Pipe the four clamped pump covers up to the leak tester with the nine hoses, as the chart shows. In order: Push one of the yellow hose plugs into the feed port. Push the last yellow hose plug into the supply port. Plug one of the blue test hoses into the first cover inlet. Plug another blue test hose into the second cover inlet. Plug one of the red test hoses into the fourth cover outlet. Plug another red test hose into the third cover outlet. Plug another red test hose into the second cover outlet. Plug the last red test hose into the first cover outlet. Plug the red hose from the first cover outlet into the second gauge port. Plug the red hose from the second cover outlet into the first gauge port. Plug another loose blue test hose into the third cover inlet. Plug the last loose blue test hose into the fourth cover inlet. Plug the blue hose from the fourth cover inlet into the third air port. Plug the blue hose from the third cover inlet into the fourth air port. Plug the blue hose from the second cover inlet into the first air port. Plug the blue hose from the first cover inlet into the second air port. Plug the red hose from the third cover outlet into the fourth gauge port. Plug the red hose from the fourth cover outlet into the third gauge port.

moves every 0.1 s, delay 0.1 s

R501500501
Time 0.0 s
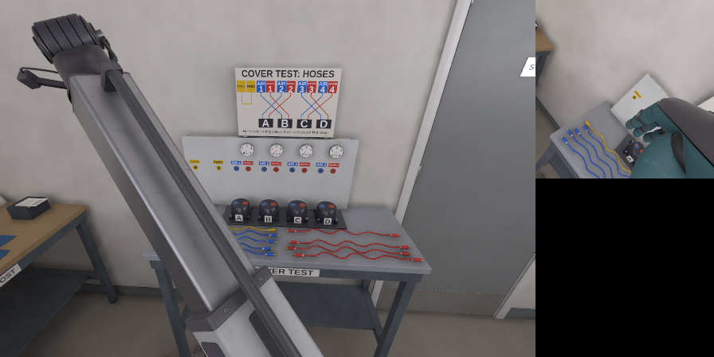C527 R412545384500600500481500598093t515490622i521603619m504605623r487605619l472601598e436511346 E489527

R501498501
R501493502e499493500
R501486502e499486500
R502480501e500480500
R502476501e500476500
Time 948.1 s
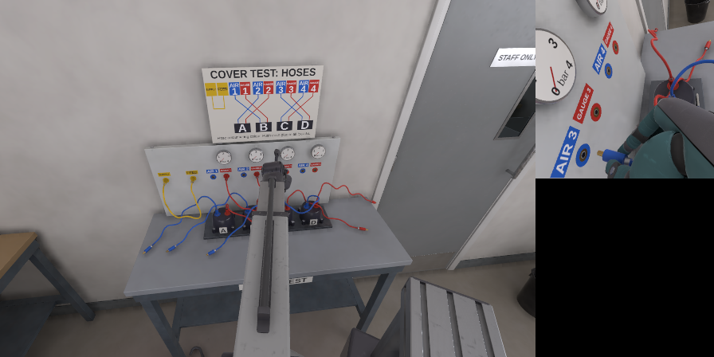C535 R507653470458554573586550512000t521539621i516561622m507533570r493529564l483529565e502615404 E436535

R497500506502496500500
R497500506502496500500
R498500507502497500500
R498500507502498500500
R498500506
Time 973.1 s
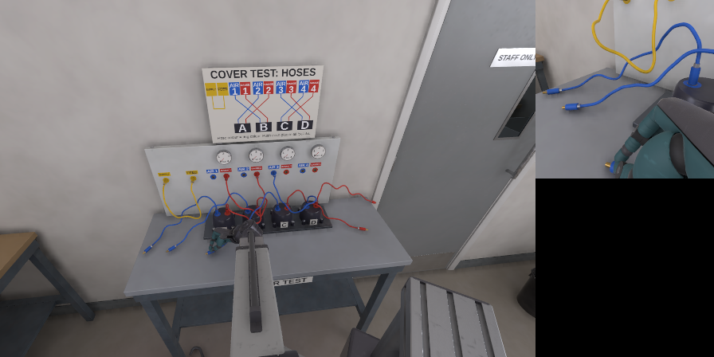C535 R439699413444578473454497589000t512544621i518551620m507533571r492529564l483531556e485655379 E436535

Rt509538477i506469481
Rt511541472i507466477
Rt512544469i508464473
Ri508465474
Rt511534476i505478482
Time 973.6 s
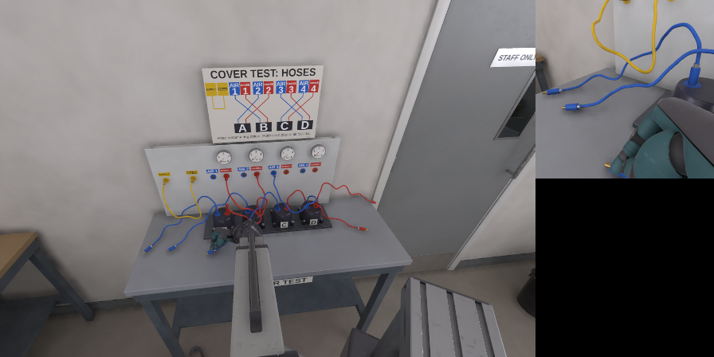C535 R439699413444578473454497589000t510555617i520537613m505534572r492529564l483531556e485655379 E436535

Rt511532478
Ri505480483
Ri504484487l501499506
Ri502490492
Rr500500498
Rl502499506
Rt511530478
Rl502500506
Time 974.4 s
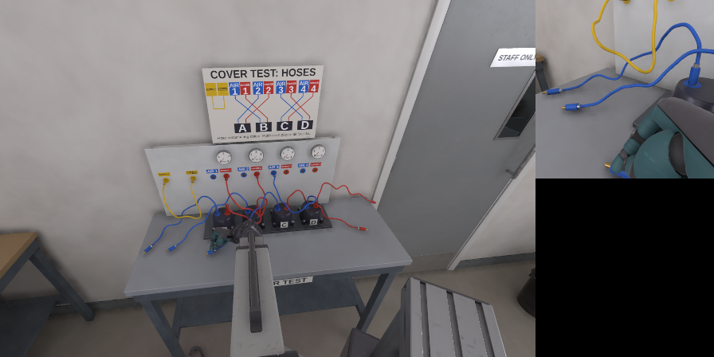C535 R439700413444578473454497589000t510557616i520539614m505534572r492529566l483530560e485655379 E436535

Rl503500506
Rl503500506
Rl503500505
Rl502500505
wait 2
R500498499t507506498i498514506m501501510r499501511l499505500
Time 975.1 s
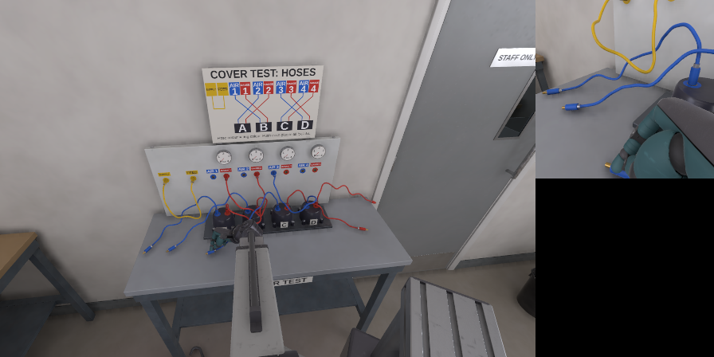C535 R439700413444578473454497589000t510557616i520539614m505534572r492529563l484528571e485655379 E436535

R501495499t505482506i497517507
R502494498t505479506i497519507l499504499
R504494498500501499500t505477506i496521507
R508492498501502498500t504475506i496526508r500501503
R513490501501502498500r500501503
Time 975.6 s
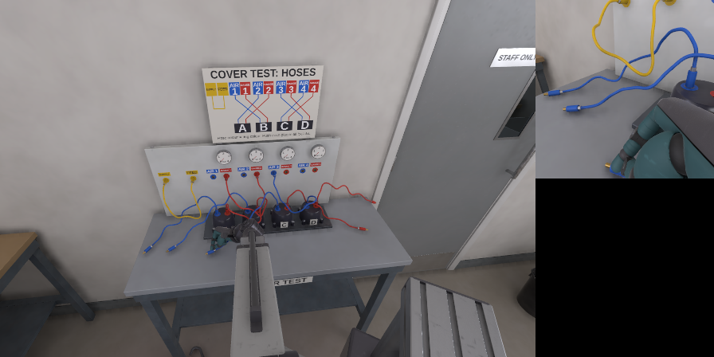C535 R441697412444578474455498589000t510553616i520540615m505534573r492530572l481533572e486653378 E436535

R516491506501502497500i496526507
R515494511501502497500t505490502m501502507r499501503
R509498508501501498500m500501506r499501503
hold
R499500500r500500502
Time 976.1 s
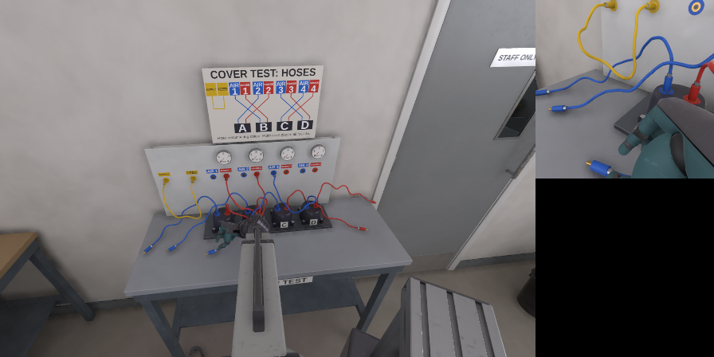C535 R448694415446581477458498591007t514529622i515566623m506536583r492531575l481533572e491649378 E436535

hold
R498500500500501499500
R494504500500503498500
R490508499501505496500
R487512497502508494500
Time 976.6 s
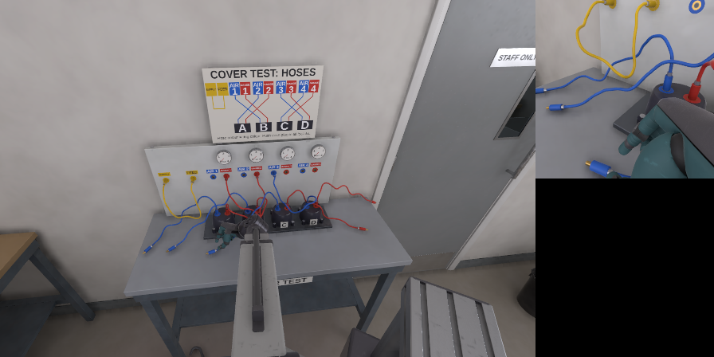C535 R447695415447582479460498592008t515528622i515567623m506536587r491531578l481533571e489649378 E436535

R485514496503509493500
R486515497503507495500
R490514498502504497500
R494514499501502498500
R496513499
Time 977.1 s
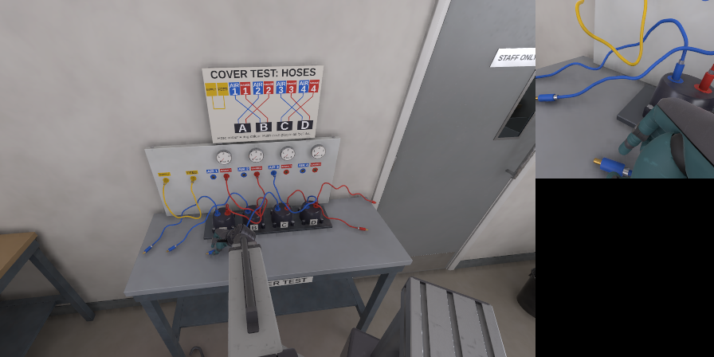C535 R441702414453587487470498595008t515528622i515567623m506536587r491531578l481533571e480653371 E436535

R497508500
hold
hold
R499501501499500502500t499500500
R500502501499500504500
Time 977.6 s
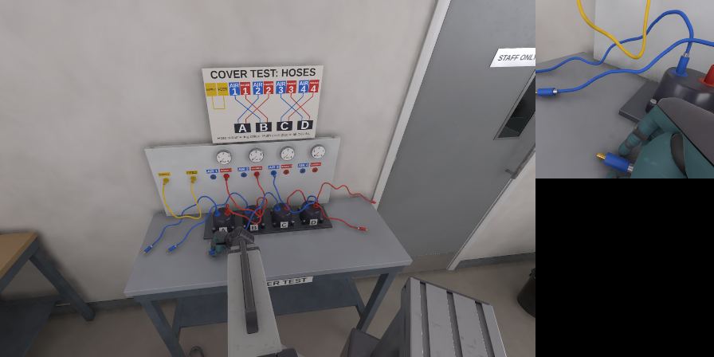C535 R441705414453588488471498596008t516529622i515567623m506536587r491531578l481533571e479655371 E436535

R500503501499500505500
R500503500498500506500
R500503501498501506500
R499503501499501505500t498499501
R499504501499500505500t497499501
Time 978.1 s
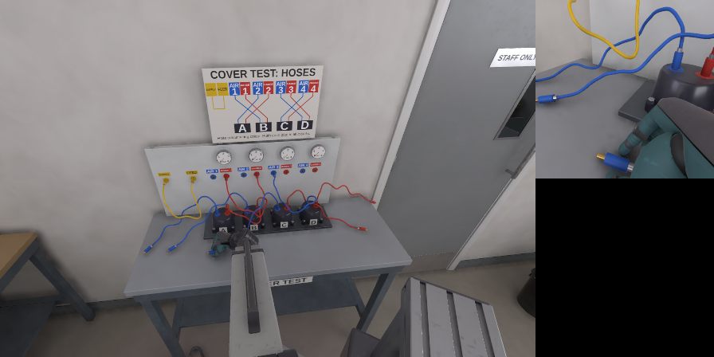C535 R441705414445582486472498596007t517529622i515567623m506536587r491531578l481533571e482658372 E436535

R499504500499500505500
Rt496498501
Rt495498501
Rt495497501
Rl501500499
Rt496500501i500498500
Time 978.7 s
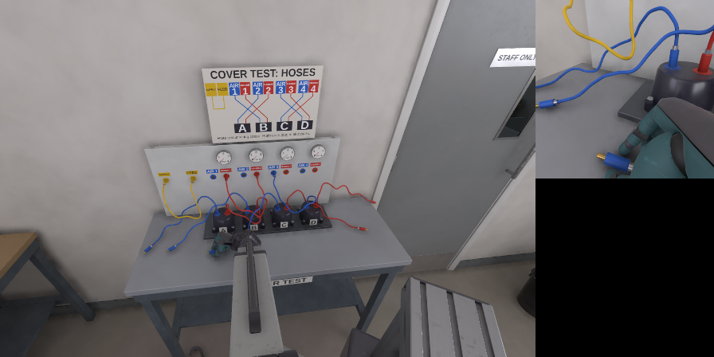C535 R441705414440579485472498596006t517530622i515567623m506536587r491531578l481533571e484660373 E436535

R498502500500500501500t497504500i500495499l501500500
R498501500500500502500t498504500
R498502501t498505500
Rt498505500i500501500
R499502500i500502501
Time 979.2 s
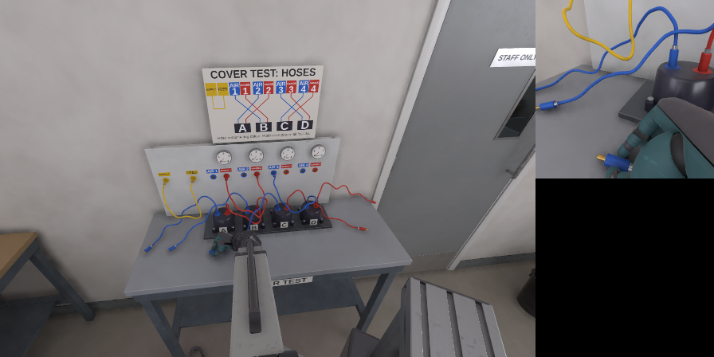C535 R441705414439578484472497596001t517533622i516562622m506536587r491531578l482532571e484660373 E436535

Rt498505500i500503501
Rt498505499i500501500
Rt497505500i500498500
Rt497501500
Rt497503498i499500500
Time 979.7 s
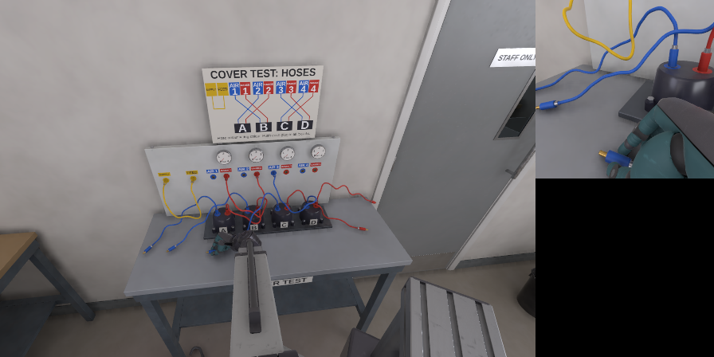C535 R441705414439578485472497596000t518538623i516564623m506536587r491531578l482532571e484660373 E436535

Rt498514494i501489498m500499497r500499497l501499498
Rt500523489i503479494m501498496r500499496l502499496
Rt501525489i504476493m501498496r500499496
Rm500498496r500499496l502499496
Rm500498496r500499496l501499496
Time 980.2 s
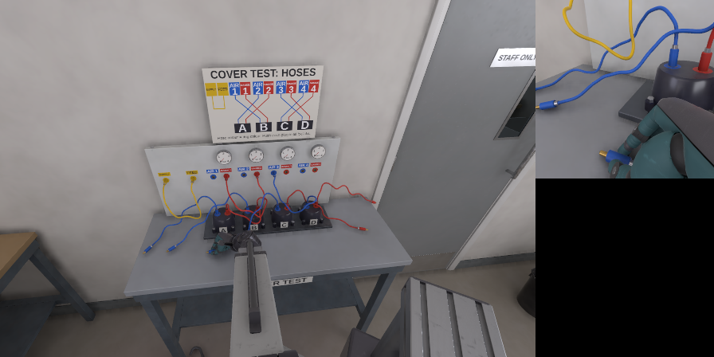C535 R441706414439578485472497596000t518541622i516563622m507535584r492530575l483531567e484660373 E436535

Ri504477493m500499497
Rt499516492i503483495m500500499r500500499l501500500
Rt497500498i500495499m500501502r500501503l500500502
R499500500t496489500i498503500m500501503r499502504
Rt496488500i498505500m500501503r500501503l499502505
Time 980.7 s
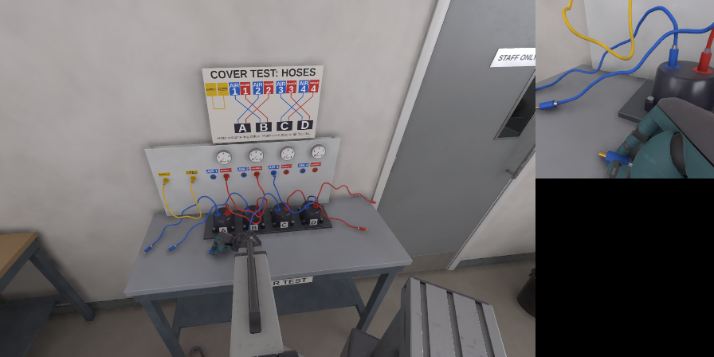C535 R441706414439578485472497596000t518539622i516562622m506534583r492530574l483530565e484660373 E436535

R499499500t496488501i499506501m500502504r500501503l499503506
R499499500t497490501i500503501
R500496501500501500500t497492501l500501503
R502494501500503500500i500499500
R503491502500504500500t499500500
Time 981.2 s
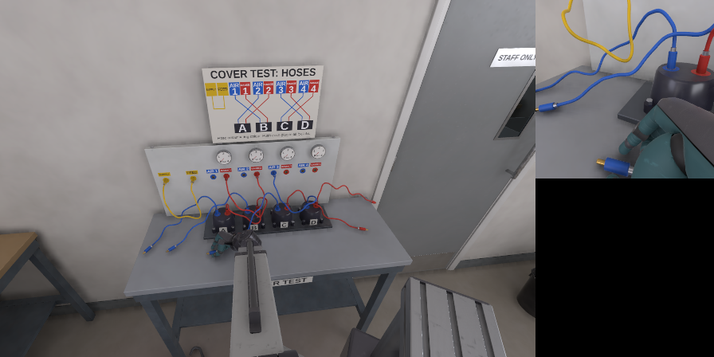C535 R441704414439578485474497596012t514525622i515567623m506536587r492532578l482533570e484660373 E436535

R504489503499505501500t501504500
R504488503500505501500
R504489503500505501500
R502493502
hold
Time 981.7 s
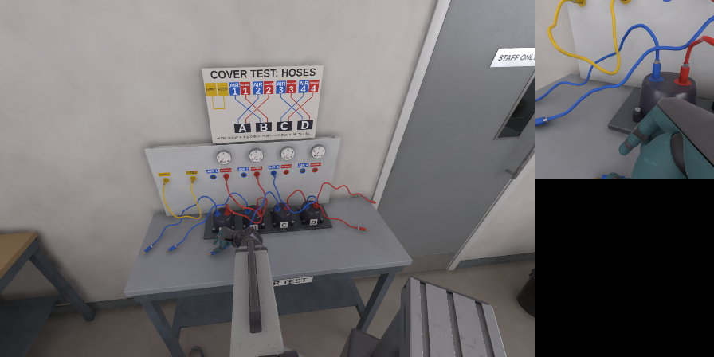C535 R443699415437577490481497598009t515528622i515567623m506536587r492532578l482533571e485655370 E436535

R499500500
hold
R499501500
R501505498500497501500
R503509495500493502500
R503512494500493502500
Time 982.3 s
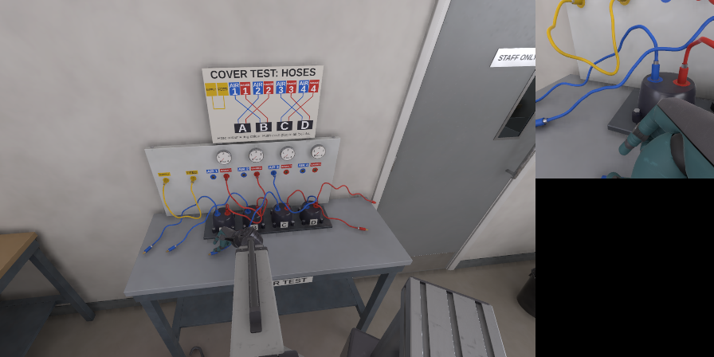C535 R444699415436576489480497598008t515528622i515567623m506536587r492532578l482533571e486655371 E436535

R501514495500494502500
R498514497
R496513498
R496508499
hold
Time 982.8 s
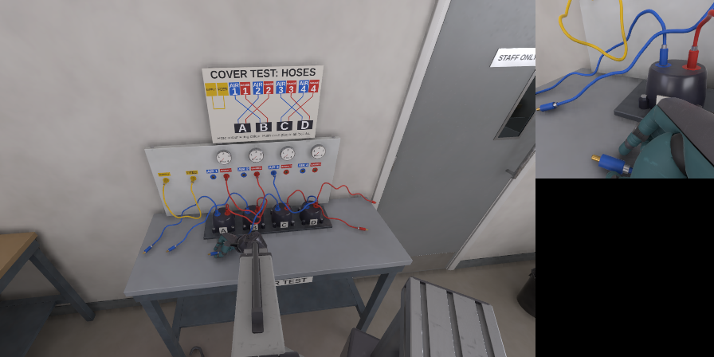C535 R444705413435574484472496596007t517529622i515567623m506536587r492532578l482533570e488662372 E436535

Rt495498501
Rt494497501l500500501
R498503500500500500500t495498501i500498500
R498503500500500501500t496502500i501495499
R498502500500500502500t496503500
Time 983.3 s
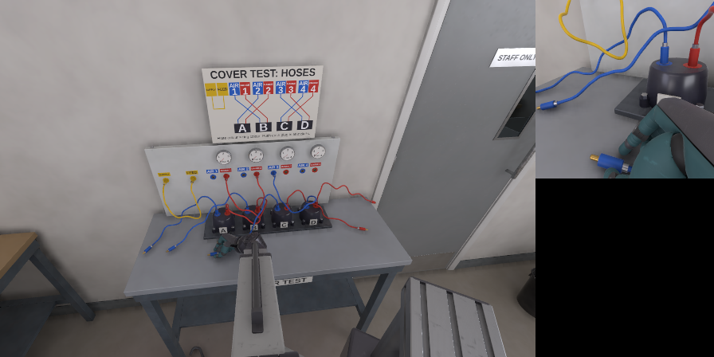C535 R444706413435574484472497596006t519531622i515566623m506536587r492532578l482533571e488662372 E436535

hold
Rt496503500i499502500
R499503501t496503501i499504501
Rt496503500
R498503501t496504500
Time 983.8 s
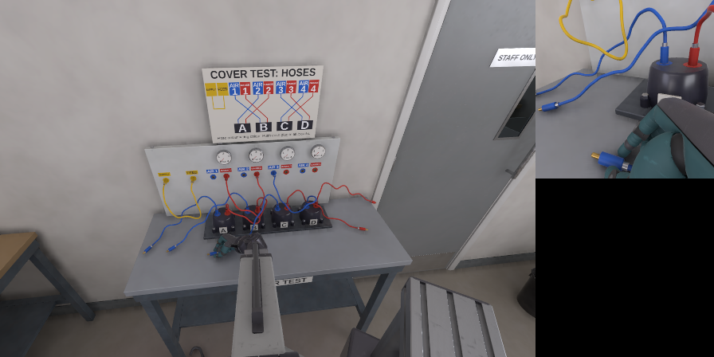C535 R444706413434573484472496596002t519533622i516564622m506536587r492531578l482532571e489663372 E436535

Rt496505500i501498500
Ri501496500
Rt496504500i501495499
Rt495500499i500495499
Rt496508496i501492498m500499498r500499498l500500499
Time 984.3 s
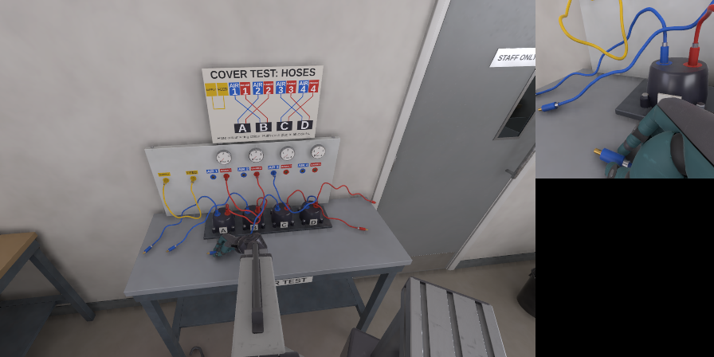C535 R444706413434573484472496596000t520537623i516563622m506536587r492531578l482532571e489663373 E436535

Rt497517492i502483495m500498496r500499496l501499496
Rt499524489i504476492m500498496
Ri504477492m500498496r500499496l502499496
R499500500m500498496r500499496l502500496
R499496500m500498496r500499496l501500496
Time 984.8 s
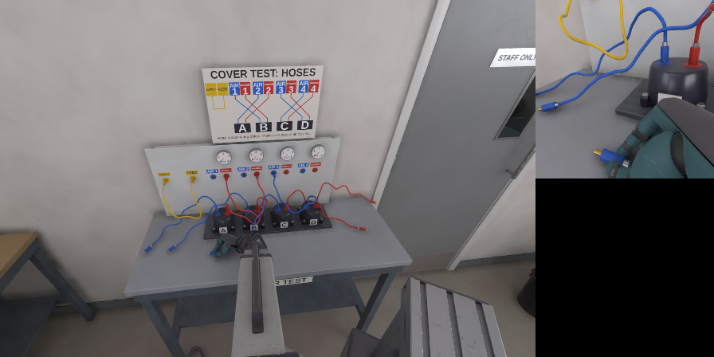C535 R444706413434573484472496596000t520538621i517561622m506534583r492530575l483531567e489663372 E436535

R499492500m500499496r500499496l501499496
R500491500t499516493i501484495m500499496r500499496l500499496
R499494500t499511496i500490497m501499496r500499496l500499496
Rm501499496r500499496
Rm500499496r500499496l500500497
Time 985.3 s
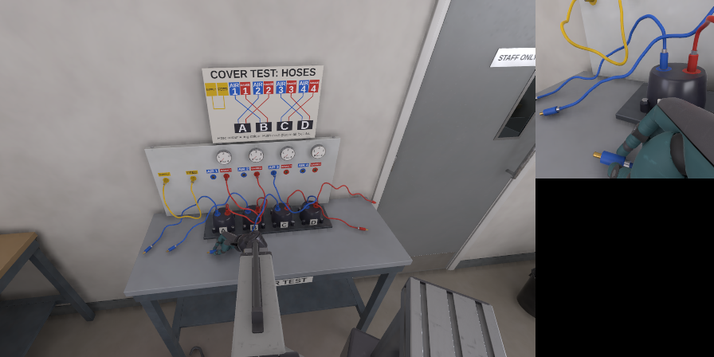C535 R444703412434573484472496596000t517538622i516561622m507532577r492529570l484531560e489660372 E436535

Rm500499496r500499496
Rt500514495i502488497m500500497r500500497
R500498501t501521491i503481494
R500496501m500501498r500501498
R499495500t502522490i504479493m500501498
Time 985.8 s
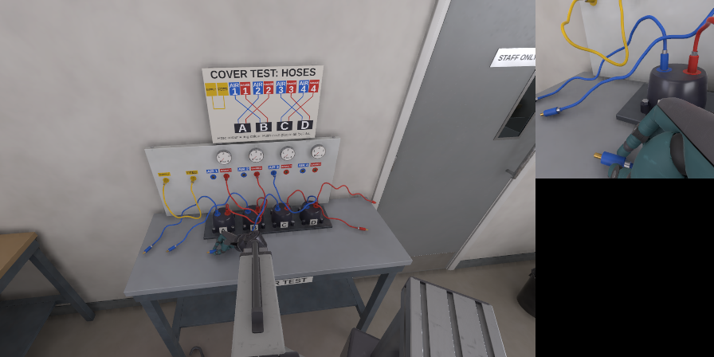C535 R444703413434573484472496596000t516538622i516561622m507532572r492528566l483531557e489660372 E436535

R499495500r499501498
R499496500
R499496500
hold
R499499500
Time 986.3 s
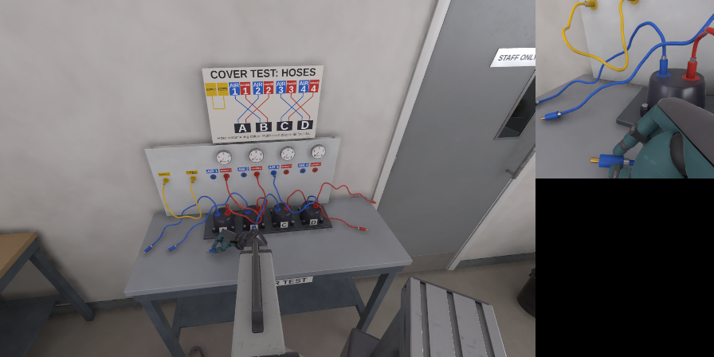C535 R444700413434573484472496596000t515538622i522559622m507532570r492529565l483531557e489658372 E436535

Rt503523490r500500498
hold
Ri498480493l502500506
hold
hold
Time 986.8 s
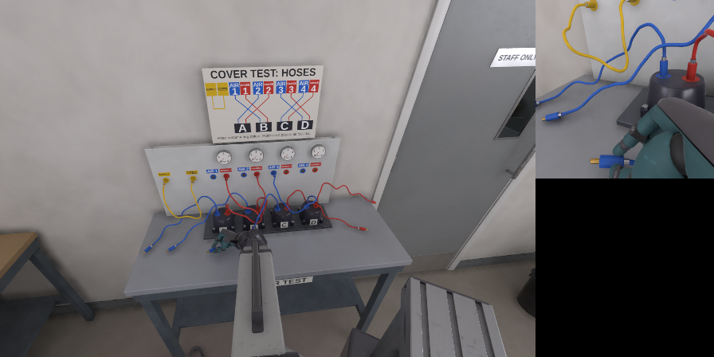C535 R444700413434573484472496596000t514538622i521559622m507532570r492529565l483531557e489658372 E436535

Rt504525489l501499506
hold
Rt505526488i501482493l502500506
hold
hold
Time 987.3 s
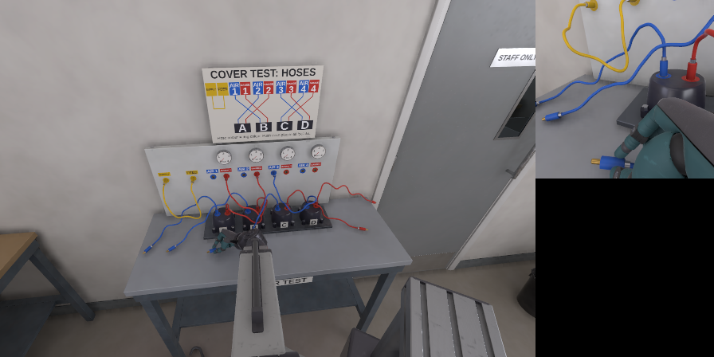C535 R444700413434573484472496596000t513536623i519557622m507532570r493529566l483529562e489658372 E436535

hold
hold
Rt512525488l501499505
Rt515525489
Rt516525488l501500505
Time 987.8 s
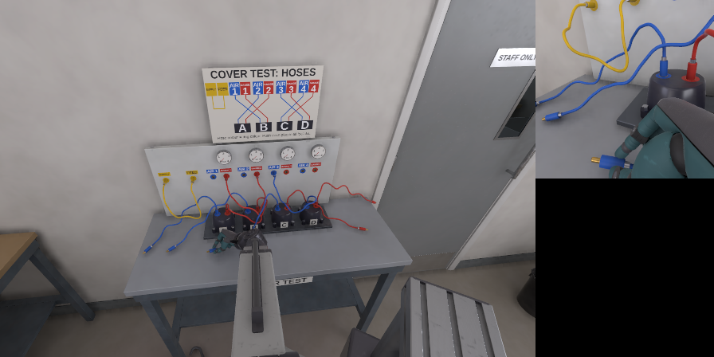C535 R444700413434573484472496596000t516536623i518557621m507532570r492529564l483528567e489658372 E436535

Rt511525489l501500503
Rt501520491i502485495
Rt495512494i501492497
Rt492510495
hold
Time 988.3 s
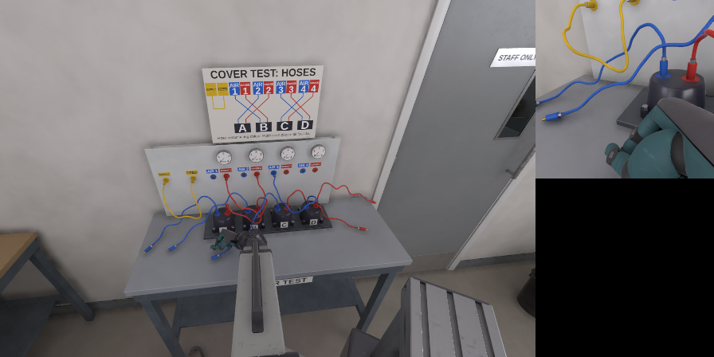C535 R444700413434573484472496596000t531552617i519546618m507532570r492529563l483528572e489658372 E436535

Rt492510495
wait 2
R507500502500500497500t487488506i498509503m499504517r499502515l500503500
R515499505500500495500t486485505i497513504
R520495506500501494500t487482505i497515504
R519492506501500493500t490480503i497516503r500502504
R512488503502499493500t490484502i498512502r500501502l501502500
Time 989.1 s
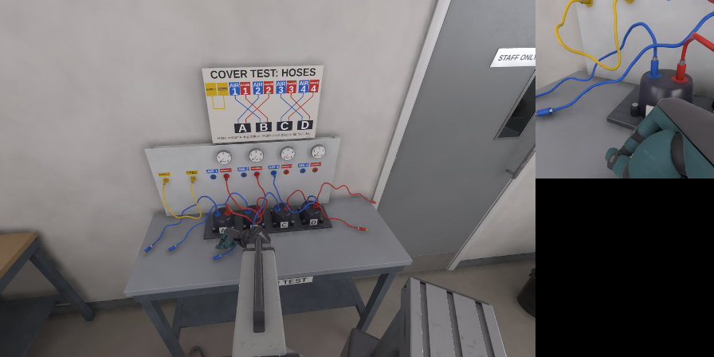C535 R449699414438577484473498596000t525545620i517554621m506536586r491530576l481531572e492655373 E436535

R503486501502498495500i499506501
R498490500
Rl501501499
hold
hold
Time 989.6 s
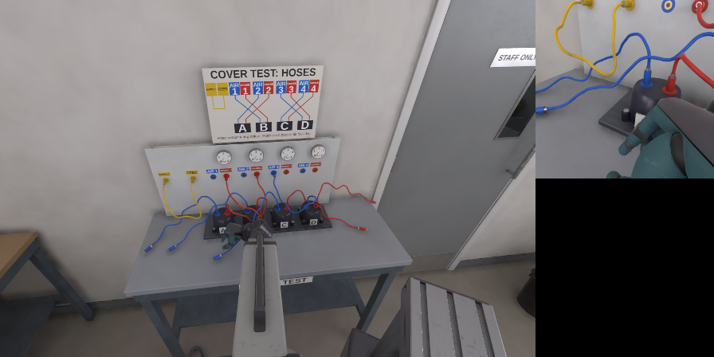C535 R453694415444581485471498596008t515529622i515566623m506536587r492531578l481532572e492649373 E436535

Rl501500499 B499501500
B495506500
R499500499 B489514500
B485519500
B487516500
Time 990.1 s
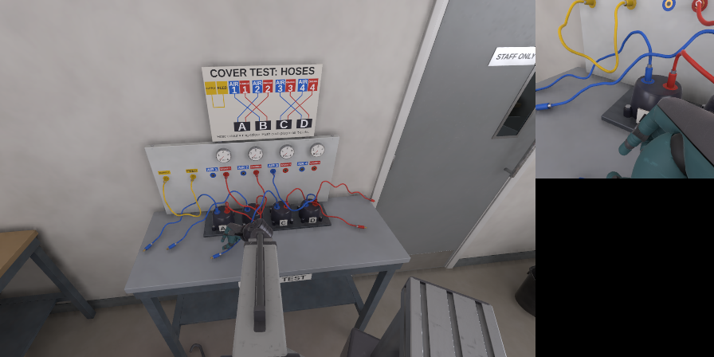C535 R454697409444581484470498595008t515529622i515566623m506536587r492531578l482532571e494652368 E436535

hold
hold
hold
hold
hold
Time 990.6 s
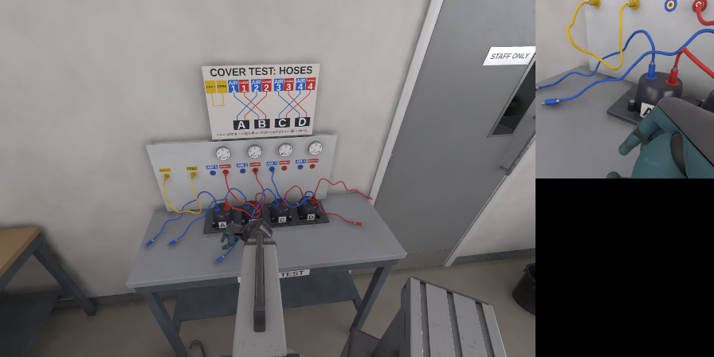C535 R451694417444581484470498595008t515529622i515566623m506536587r492531578l482532571e491649375 E436535

hold
hold
R499493505
R499484510
R499478513
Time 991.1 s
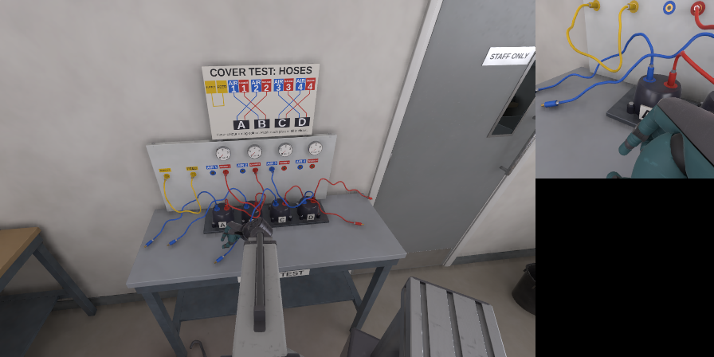C535 R451691418444581485470498595008t515529622i515566623m506536587r492531578l482532571e491648375 E436535

R499477511500498499500
R501482504501495499500
R503490496501493498500
R503497491501491497500
R503501489501490497500
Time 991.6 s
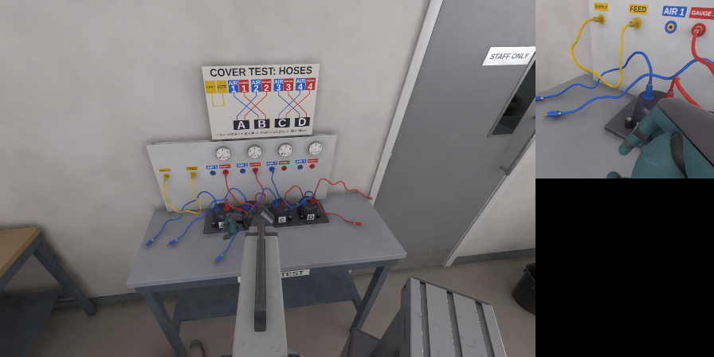C535 R452683420447583481463497593008t515529622i515566623m506536587r492531578l482532571e492640380 E436535

R504503489501491498500
R505503488501491498500
R504503488501490498500
R503502488501490498500
R503502490501492498500
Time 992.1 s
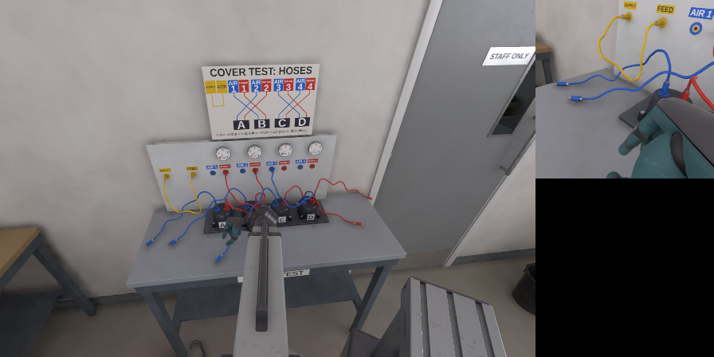C535 R455684414454585475449497586008t515529622i515566623m506536587r492531578l482532571e495639380 E436535

R503502492500494498500
R501501496500496499500
hold
hold
R493510498501498498500
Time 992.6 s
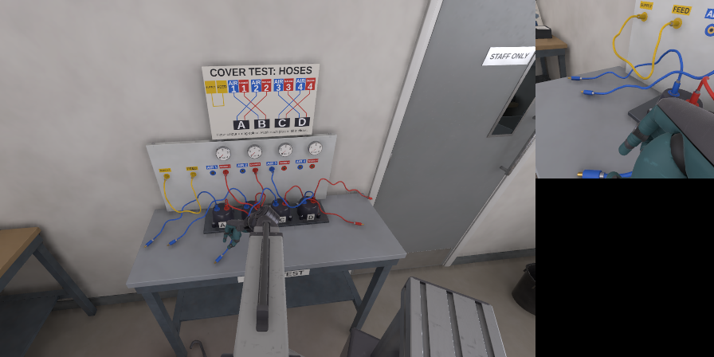C535 R456685410458586472441497581008t515529622i515566623m506536587r492531578l482532571e496639380 E436535

R487519495503495495500
R482525494505493493500
R482527494506492493500
R485526494505493495500
R489522496503495496500
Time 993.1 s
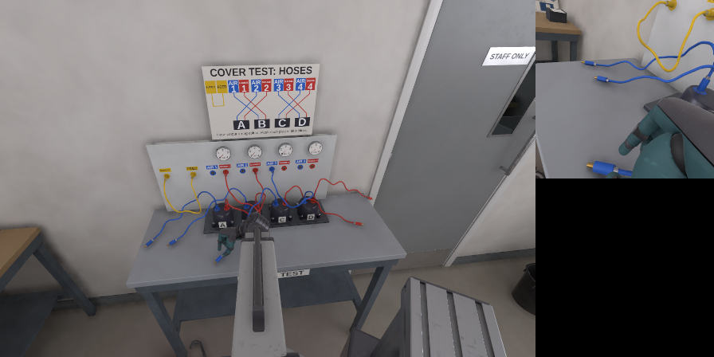C535 R450695408468591474433498575008t515529622i515566623m506536587r492531578l482532571e489645379 E436535

R494517498502498498500
R497514500
R498508500
hold
R499500500
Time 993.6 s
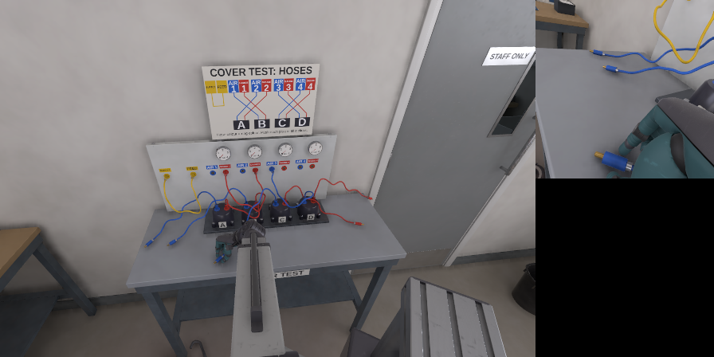C535 R448703407472593476430497572008t515529622i515566623m506536587r492531578l482532571e486651378 E436535

hold
hold
R500501500498500501500
R500501501497499502500
R499501501496499503500
R499501501496500504500
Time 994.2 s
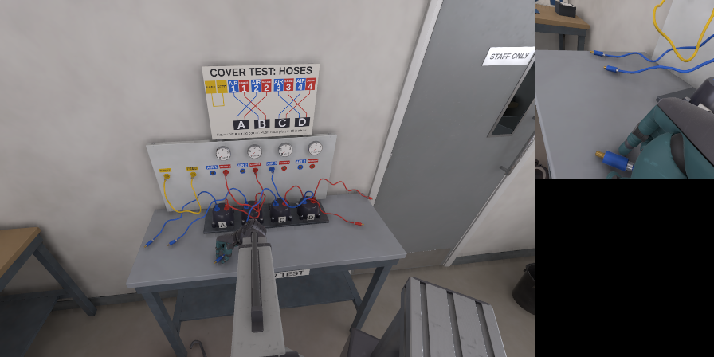C535 R448704407470592473430498571008t515529622i515566623m506536587r492531578l482532571e486652379 E436535

R499502500496500504500
R500502501497500503500
R499502501497499503500
R499502500496499503500
R499503500496499504500
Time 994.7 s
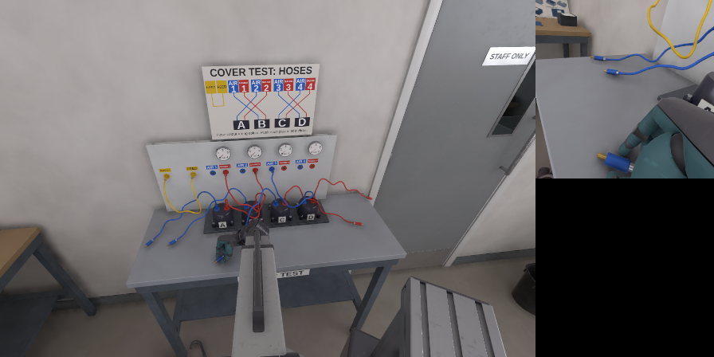C535 R448704407465588468430498571008t515529622i515566623m506536587r492531578l482532571e488654383 E436535

R499503500497499504500
R499503501497500504500t499499501
R499504501497500503500
R499504500497499503500t498498501
R498504500497499504500t496497501
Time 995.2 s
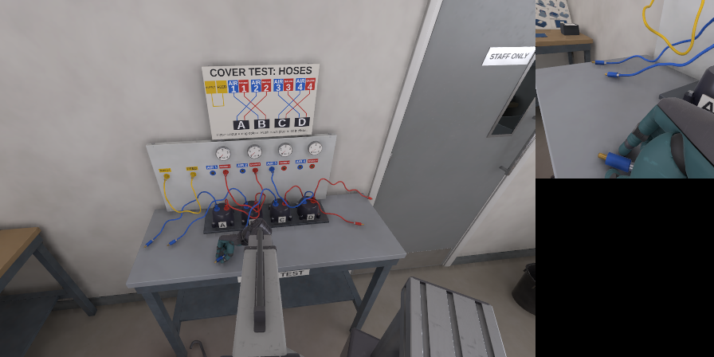C535 R448704408459583461429498570006t518530621i515566623m506536587r492531578l482532571e490657386 E436535

R498504500497499504500
R498504500497499503500t495496501
hold
R498504499t494496501
hold
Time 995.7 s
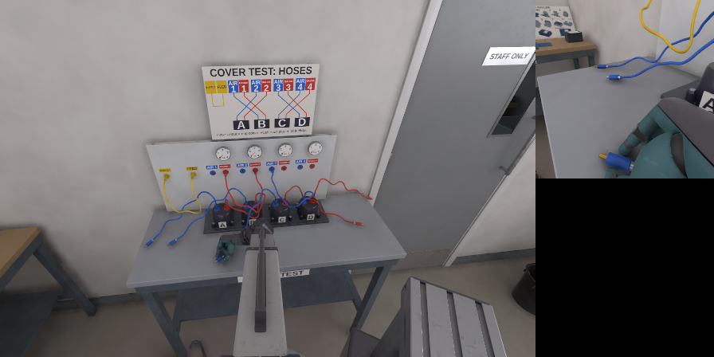C535 R447704408456579457428498569007t517530621i515566623m506536587r492531578l482532571e492659389 E436535

Rt493495501
Rt495498501i500498500
R498503499499500501500t497502501i501495499
hold
Rt498503500
R498503500500500501500t498504500i500502500
Rt497504500i499503501
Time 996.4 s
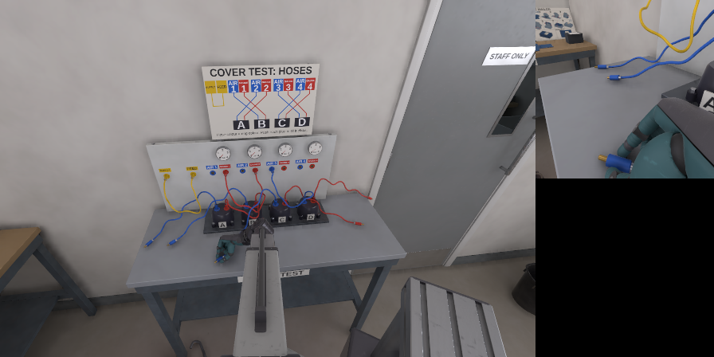C535 R447704407455578456428498569002t518532622i516562622m506536587r492531578l482532571e492660389 E436535

R499503500i499504501
Rt497504500
Rt496504500i500498500
R498503500t497504500i501496500
Rt496504500i501495499
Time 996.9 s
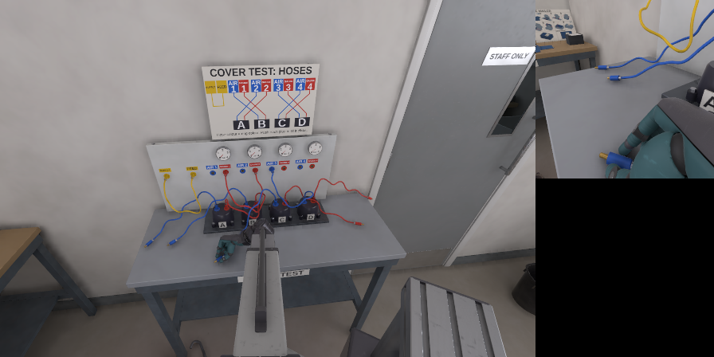C535 R448704407455577456428497569000t519536622i515565623m506536587r492531578l482532570e492660389 E436535

Rt496500500i500499500
Rt497508496i501491498m500499498r500499498l501500499
Rt498517492i502482495m500498496r500499496l501499497
Rt499523489i504475492m500498496l502499496
Rm500498496r500499496l502499496
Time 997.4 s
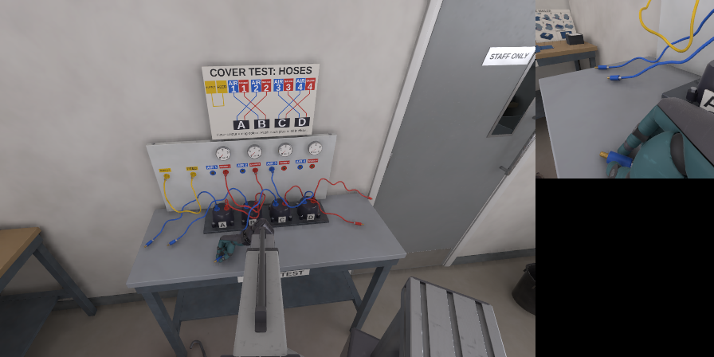C535 R447705407455577456428497569000t519538622i516562622m506536586r492531578l482532570e492660389 E436535

Rm500498496r500499496l502500496
R499499500t499523489i503476491m501498496r500499496l501499496
R499496500m501499496r500499496l501499496
R499492500t499520491i501479493m501499496r500499496l501499496
R499491500t499514495i499487496m500499496r500499496l501500496
